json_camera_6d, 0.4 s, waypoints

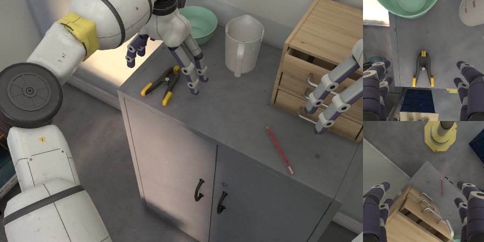R 420 -29 931, 2 60 80, -98 16 -9, 202, tips 29 -117 235, 29 116 235, -29 116 235, -29 -116 235. L -46 -163 1268, 2 60 80, 86 39 -32, 202, tips 29 116 235, 29 -115 235, -29 -116 235, -29 116 235. Camera 985, -2 -60 -80
{"right": {"position": [0.420, -0.029, 0.931], "rotation": [0.181, 0.784, -0.594, -0.983, 0.157, -0.093], "gripper": 0.202, "thumb": [0.029, -0.117, 0.235], "index": [0.029, 0.116, 0.235], "middle": [-0.029, 0.116, 0.235], "ring": [-0.029, -0.116, 0.235]}, "left": {"position": [-0.046, -0.163, 1.268], "rotation": [0.506, -0.699, 0.505, 0.862, 0.393, -0.320], "gripper": 0.202, "thumb": [0.029, 0.116, 0.235], "index": [0.029, -0.115, 0.235], "middle": [-0.029, -0.116, 0.235], "ring": [-0.029, 0.116, 0.235]}}

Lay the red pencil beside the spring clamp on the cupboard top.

{"right": {"position": [0.422, -0.028, 0.931], "rotation": [0.181, 0.784, -0.594, -0.983, 0.157, -0.093], "gripper": 0.202, "thumb": [0.029, -0.117, 0.235], "index": [0.029, 0.116, 0.235], "middle": [-0.029, 0.116, 0.235], "ring": [-0.029, -0.116, 0.235]}, "left": {"position": [-0.044, -0.161, 1.267], "rotation": [0.506, -0.699, 0.506, 0.862, 0.393, -0.319], "gripper": 0.202, "thumb": [0.029, 0.111, 0.234], "index": [0.029, -0.111, 0.235], "middle": [-0.029, -0.111, 0.235], "ring": [-0.029, 0.111, 0.235]}}
